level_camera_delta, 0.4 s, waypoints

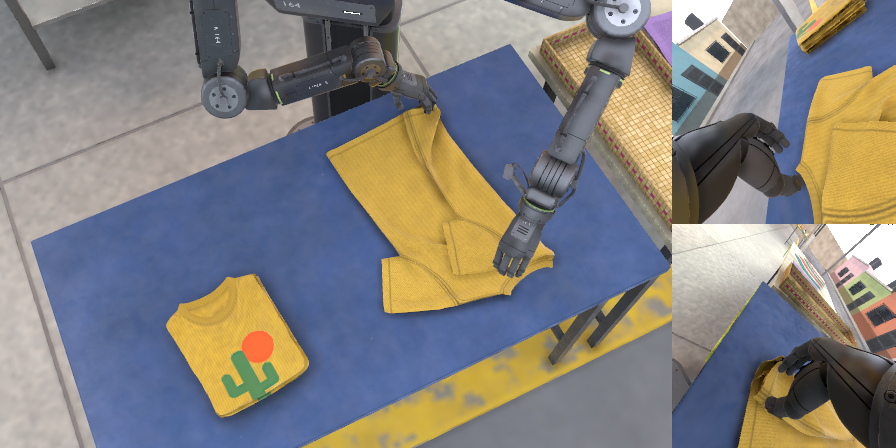R 110 1434 992, 2 100 -9, 99 0 14, 37, tips 13 16 104, 17 63 105, 3 69 105, -11 68 102, -23 70 92. L 276 1388 603, 3 100 -4, 57 2 82, 39, tips 13 -13 104, 17 -65 105, 4 -65 105, -11 -66 102, -23 -68 92. Base. Camera 2268, -4 90 44, 100 4 0

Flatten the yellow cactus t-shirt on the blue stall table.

R497501497496489499507t500495501i500505500m500499500r500500500l500500500 L474516511498536497501t500500500i500500500m500500500r500500500l500500500 B500500500
